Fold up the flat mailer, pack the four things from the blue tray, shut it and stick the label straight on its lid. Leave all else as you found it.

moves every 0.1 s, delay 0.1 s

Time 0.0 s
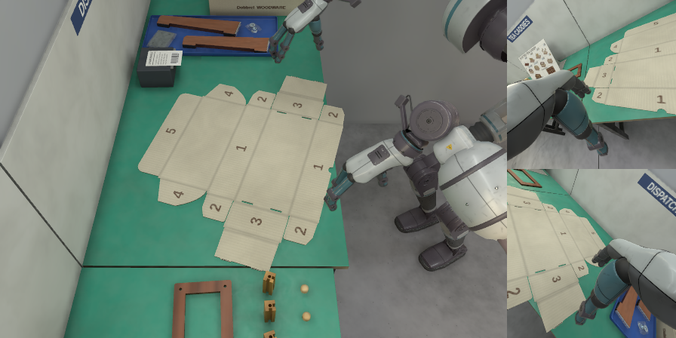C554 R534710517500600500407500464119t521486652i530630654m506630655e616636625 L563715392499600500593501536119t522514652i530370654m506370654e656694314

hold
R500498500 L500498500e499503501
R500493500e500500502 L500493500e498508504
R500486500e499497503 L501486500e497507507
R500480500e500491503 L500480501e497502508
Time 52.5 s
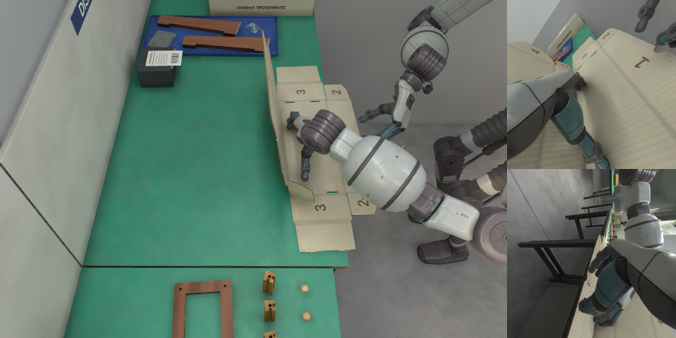C554 R586742464425566498500497400063t521507653i529592655m506591655e661741590 L533747448480598499510501401119t520538636i529347636m506347638e634710360

R520501507t500512500i501494500m500495500 L500517497499500500500t503507492i501492492m500493494
R517501505500500501500t500511500i500495500m500496500 Lt504506494i503494494m500497497
R508501502t500512500 Lt505506495m501499500
Rt500511500 Lt506505495i502499499
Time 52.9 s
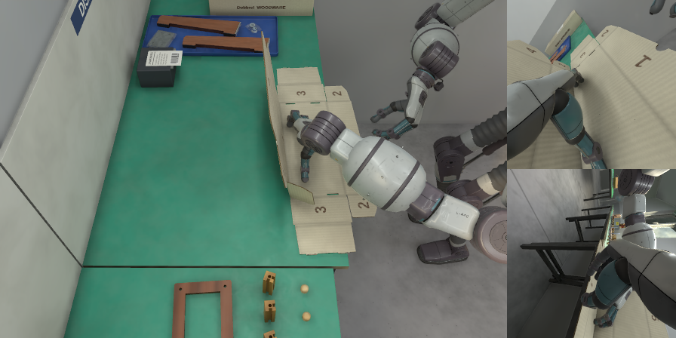C554 R594742467424564497501497400043t521520653i530583655m506583655e668741595 L533749448479598498511500401119t518543631i529338628m505339630e635711361

L500511497t507505495i501500501m501501502
Rt500507499i500494499m500497499 Lt507504496i501501502
Rt500501500i501500500m500500499 Lt507504496i501502502m501502503
R499502500t500502500i500501500m500501500 Lt508504496i501502502
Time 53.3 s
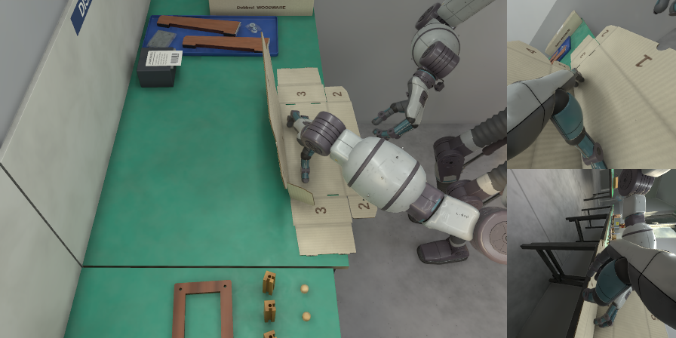C554 R595742467423564497501497400028t522531653i530579654m506581654e669741595 L533749448479598498510501401119t519545629i530337628m505338630e635711361

R496517499499500500500t500503500i500501500m500501500 L500514498i500503503m501502503
R492535498t501511498i500494498m500497499 L501517497t508503496
R485535497499500500500t500502500i500501500m500500501 L501518497i500503503m501502503
R477522498499500500500m500501501 Lt508503497i500504503
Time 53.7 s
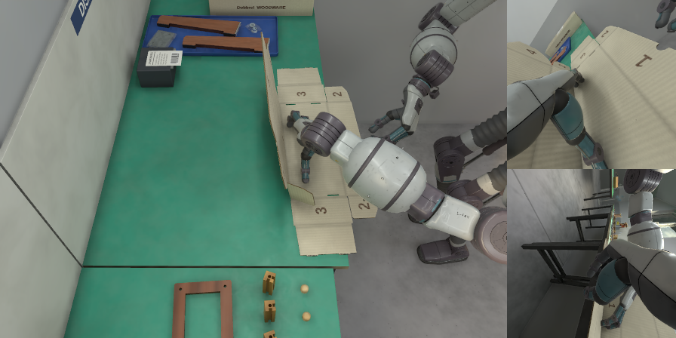C554 R593752466423564497501496400021t522537652i530577654m506580653e672742596 L533749448479598499510501400119t520545629i530338628m505339630e635711361

R471507498499500499500m500502501 Lm503503503
R470496498500499498500 Lt509503497i501505504
R476482498500499495500
R482469499500500492500 Li501505504m503503503
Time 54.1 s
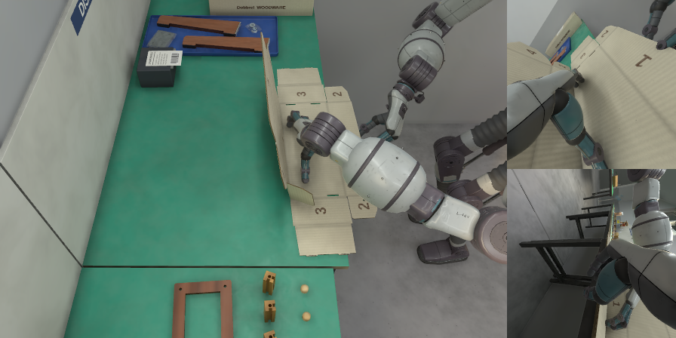C554 R583754465424565496501495400025t522534653i530582655m506579654e666741595 L533749448478598499509501400119t520545629i530338629m505339631e635711361

R480465500500501490500m499504501 Lt510502497i501506504
R475467499501502489500m498504501 Lt511502497m504503503
R472473499501502489500m498505501 Li502506505
R470479499501502489500 Lt511502498i502506505m505503503
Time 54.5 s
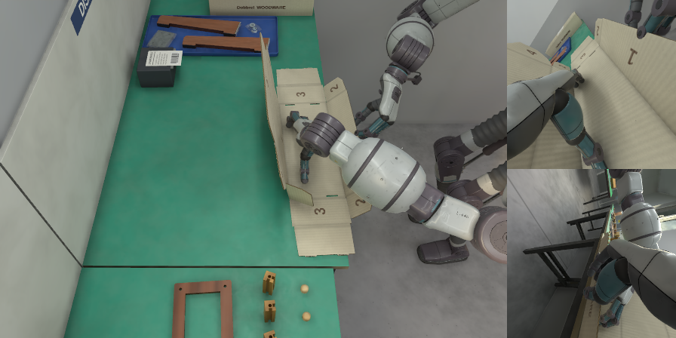C554 R577739465434575496502496400026t522534653i530582655m507580654e649735593 L533749447479598499509502400119t519545629i529339629m504339631e635711361

R469486499500502490500m498505502 Lt512502498i502507505
R468490498500501491500
R469494498500501492500
R469498498500501493500m499504502 Lt512501498i501508505
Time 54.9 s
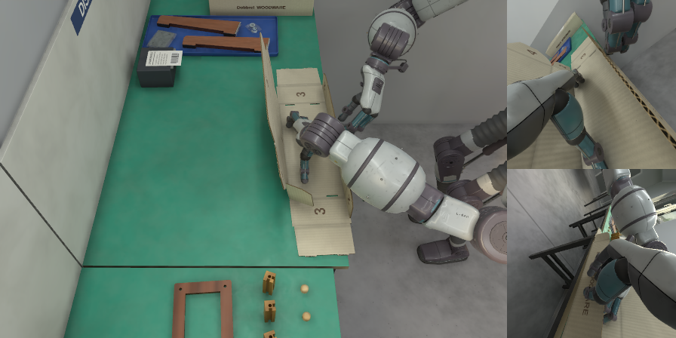C554 R565734464446584497500496400027t522534653i530582655m506581654e635730589 L533749447479598500509502400119t520545629i530339630m505339632e635711361

R470503499500501493500 Lm505504502
R471507500500500493500 Lt513501498
R475512500501500494500m499504501 Li501508505
R478515499501501494500
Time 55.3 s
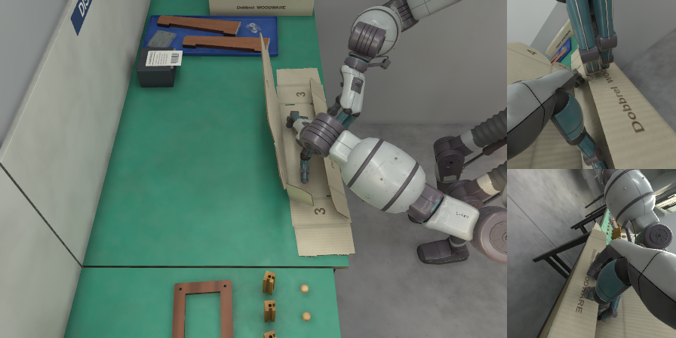C554 R556734464454588497500496400027t522534653i530582655m505582655e627726585 L533749447479598500509502400119t520545629i530339630m505339632e635711361

R479517500501501494500m499504502 L503519498
R479520501501501494500 Li502509506
R482519502m499507505 Lt514500499
R486519503 Li506508505
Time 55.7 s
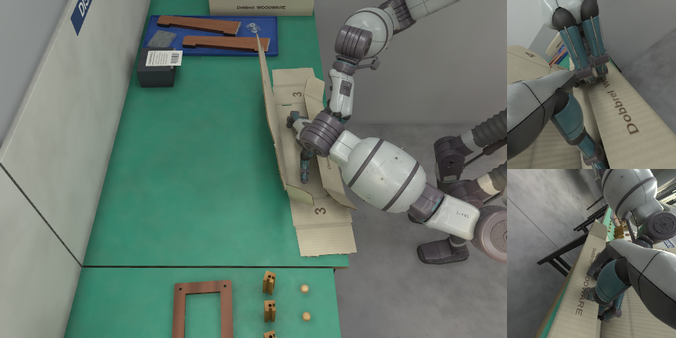C554 R551737463461592497500497400027t521533653i530582655m506579651e623724581 L533749447478598500509502400119t519545629i526340630m506340631e635711361

Rm499509506 L503519499t516500499
R488519503 Li507508505
Rt501500500i500503500m498513507 Lt517500499i508507505
R492512503500500500500t501495500i500507500m498518507 Li508507505
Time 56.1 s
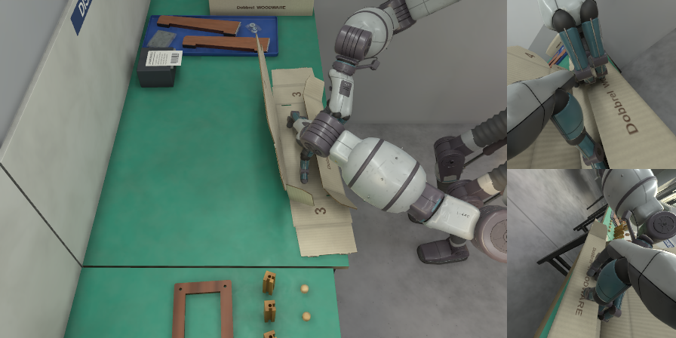C554 R551737463460592497500497400027t521533653i530582655m506579651e623724581 L533749447478598500509502400119t519545629i527341630m507340631e634711361

R499503503500499503500t501491501i500512500m498524507 Lt518499499i509507506
R506496503501499505500t500485500i500511500m498526506 Lm502504502
R512490500500499507500t500488500i500510500m499528505 Lt517499499i508507505
R520491500500499507500t500489500i500509500m499529500 Li508507505m500503502
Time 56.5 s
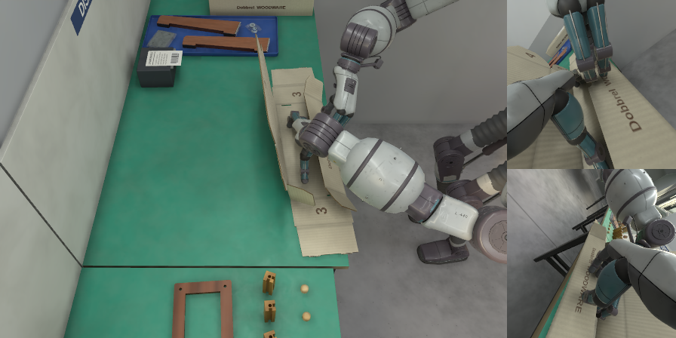C554 R553735464453588496502497400053t522522653i530594655m505597657e625724584 L532749447479598500509502400119t524546629i529341631m509340632e634711361

R527497503500500507500t500491500i500510500m500526497 Lm499503501
R529505507500500508500t500490500i500511500m501524495 Lt510498500
R528512512500500509500t500489500i500511500m501516495 Lt509498500m497502502
R526515517499501508500t500489500i500511500m501510496 Lt508497500m497501501
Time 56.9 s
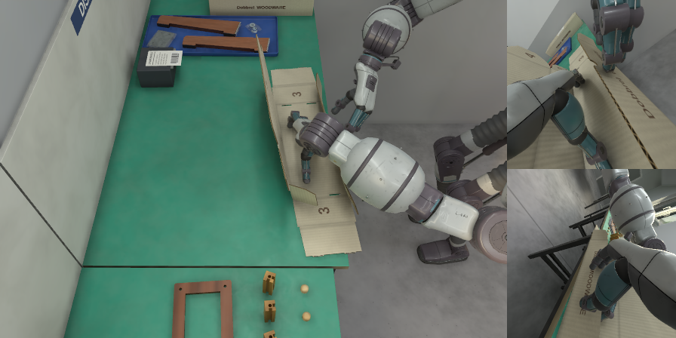C554 R564734466443582495503496400086t521510653i530607655m505628654e633727590 L532749447479598500509502400119t526546629i530341631m509341632e634711361

R524515519497501506500i500507500m501503499 Lm497501501
R515507522492503501500m501488502 Lt507497501m497501501
R506497524486505495500m500483503 Lt506497500
R500491525483506491500m500485502
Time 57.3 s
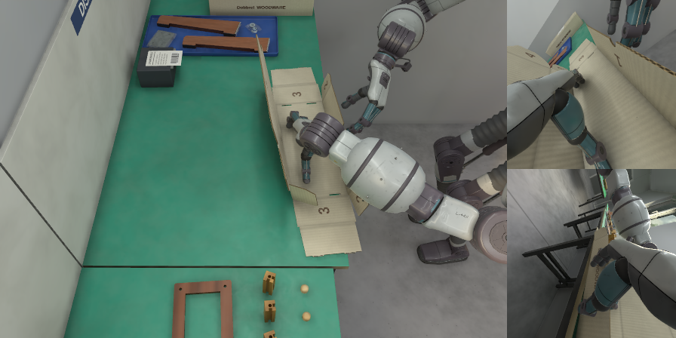C554 R572738474438578491501490401101t522501653i530615655m506631652e649730602 L533749447479598500510502400119t525546629i530340631m506341632e635711361

R498490525482506489500m500492501 Lt506497501i507507505m499500500
R498490525481506489500 Lt506497501
R498490526480507489500 Lt506497501
R497491526481508490500 Lt505496501m501500500
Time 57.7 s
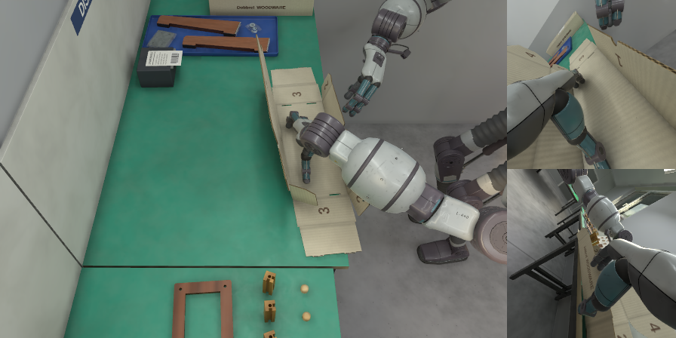C554 R573732486449582473486461409094t521501653i530615655m506616654e661725615 L533749447479598500510502401119t524545629i530340630m505341632e635711361

R496493525482508490500 Lm501499499
R494496524483510491500e531497511 Lt505496501
R491499524484512492500e534505503 Lt505496501
R489502522486514493500
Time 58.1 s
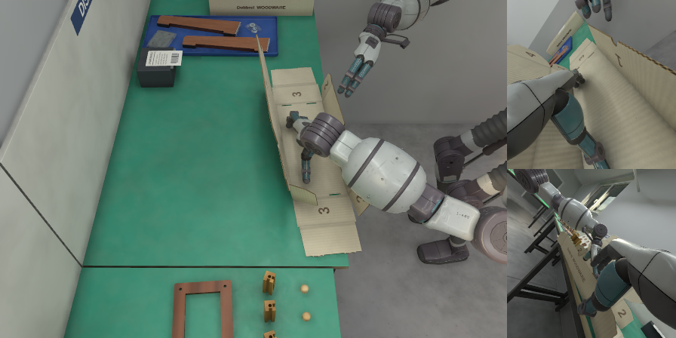C554 R572728496456579458468442425094t521501653i530615655m506615654e673721624 L533749447480598499511502401119t522545630i530340630m505340631e635711361

R486504520487516493500
R484507519489518494500
R482509519491520495500 Lt505496501
R481510519492521495500
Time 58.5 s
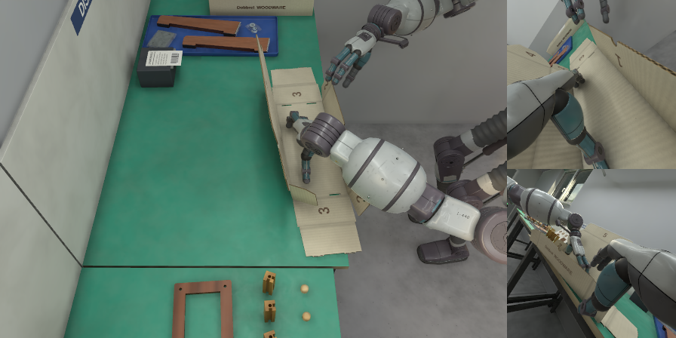C554 R567729505454576454446434447094t521501653i530615655m506615654e688730617 L533749447480598499511502401119t522545630i530340630m505340631e635711361

R481511519492521494500 Li506507505
R486509513495515496500
R493505505498507499500
hold
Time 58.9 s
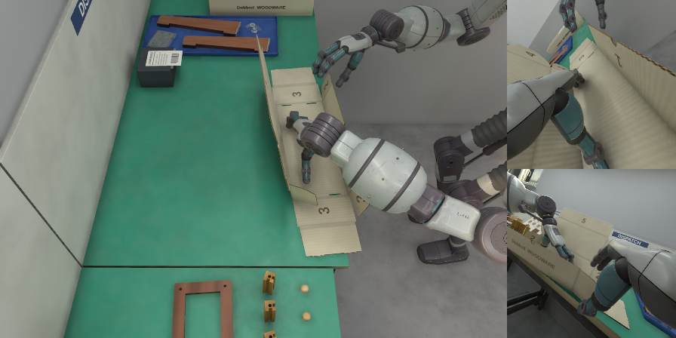C554 R561732512448574458431434469094t521501653i530615655m506615654e701744596 L533749447480598499512501401119t521544630i530340630m505340631e635711361

Lt506497501
hold
Li506508506
R497503500
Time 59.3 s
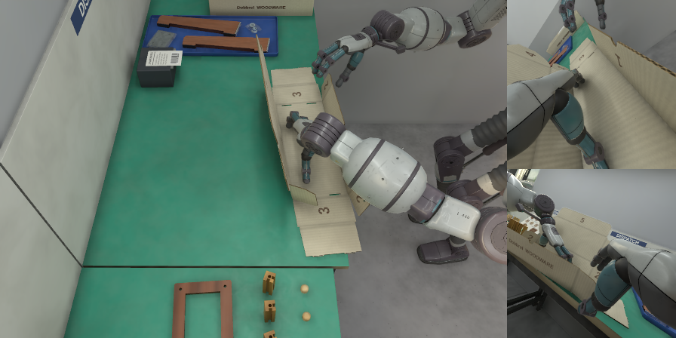C554 R561732512447574458431434470094t521501653i530615655m506615654e702745594 L533749447479598499512501401119t521545630i530340630m505340631e635711361

hold
R497503500
hold
hold
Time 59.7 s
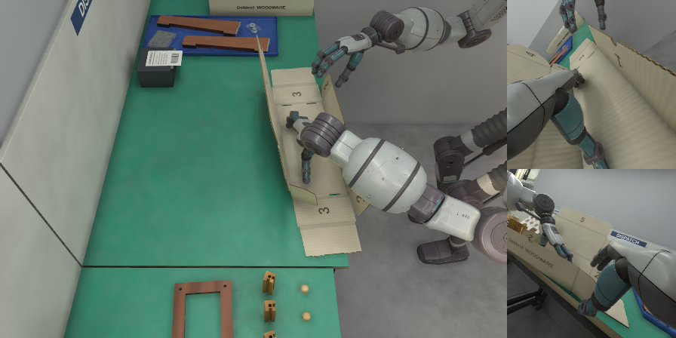C554 R560733512447574458431434470094t521501653i530615655m506615654e702745594 L533749447479598499511502401119t521545630i530340630m505340631e635711361

R484503499 Li505509506
R470504498500499499500
R465504498
R466505498501499499500 Lt506496502
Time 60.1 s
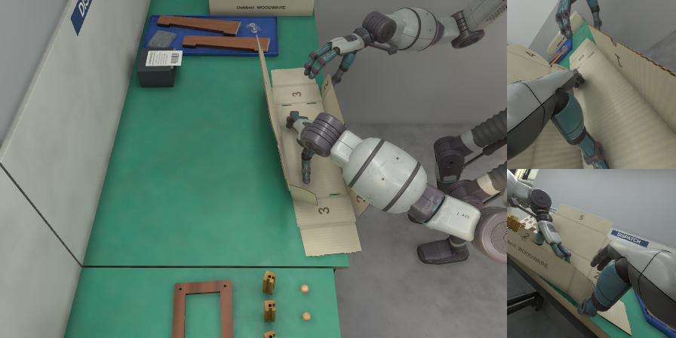C554 R553733511448574458431434469094t521501653i530615655m506615654e696746594 L533749447479598499511502401119t521545630i530340630m505340631e635711361

R470504494
R473503490500499500500
R477503483
R481503479e483509475
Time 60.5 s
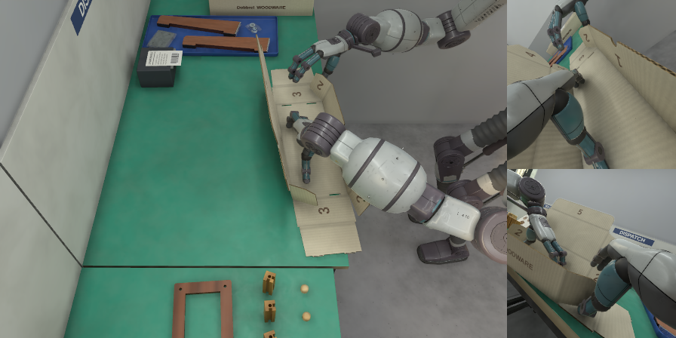C554 R541734508449575458431435468095t522500653i530615655m506615654e682746592 L533749447479598499511502401119t522545630i530340630m505340631e635711361

R488502476 Lt505496502
R493502476
R497501476
R499501480
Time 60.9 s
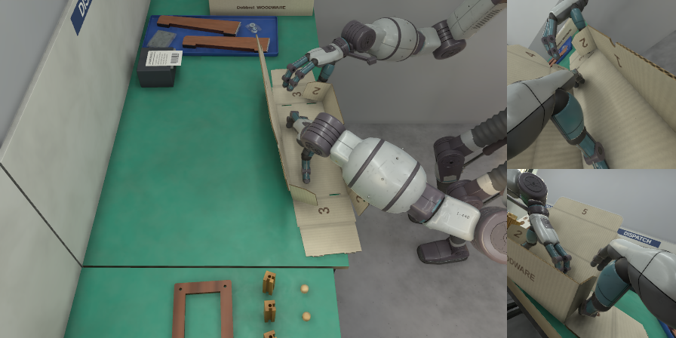C554 R537734499449575458432435467094t520501653i530615655m506615654e677749582 L533749447479598499511502401119t522545630i530340630m505340631e635711361

R499501500
R498500523t502500500 Li506509507
R497500535t502500500
R496500536
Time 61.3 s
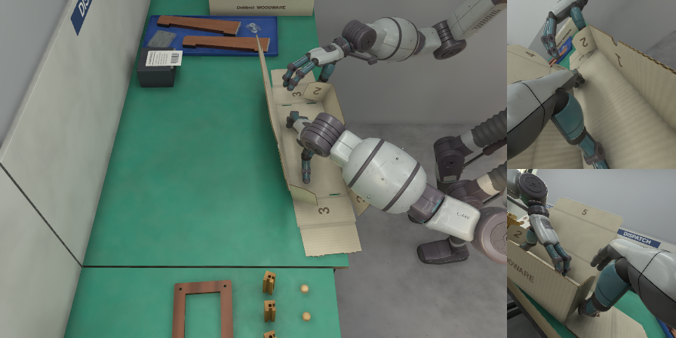C554 R537734499449575458432435467094t521501653i530615655m506615654e677749582 L533749447479598499511502401119t522545630i530340630m505340631e635711361

R495501534500500497500
R494502532499500494500t499500500 Lt505495503
R491504529499500488500
R488507527498500482500
